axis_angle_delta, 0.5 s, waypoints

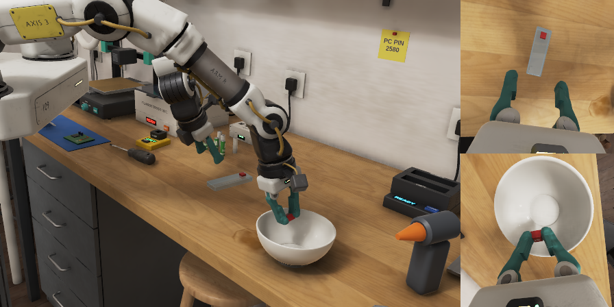R 636 -191 85, 29 -1 -96, -77 -60 -23, 13. L 470 65 100, 38 28 -88, 60 -80 0, 61. Camera 517 -959 510, 0 93 -37, 100 1 5

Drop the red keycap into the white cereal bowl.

right position: 1.0 -2.5 -4.3; rotation: -0.55 -0.82 -0.14 0.8; gripper: 0.0
left position: -0.6 -0.5 1.2; rotation: 0.40 0.64 0.66 0.2
